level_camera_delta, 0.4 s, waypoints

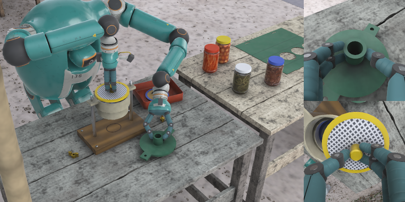R -137 833 1253, 0 100 -1, 2 -1 -100, 13, tips 0 -15 146, 12 16 146, -12 15 147. L 34 1055 1239, -5 58 -81, -100 0 6, 32, tips 0 26 145, 12 -24 147, -12 -22 147. Base. Camera 1110, 1 58 81, 100 -1 0

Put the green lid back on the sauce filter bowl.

R493528566501500500487t500505498i500497499m500495499 L500459500500500500485t500494498i500505499m500504499
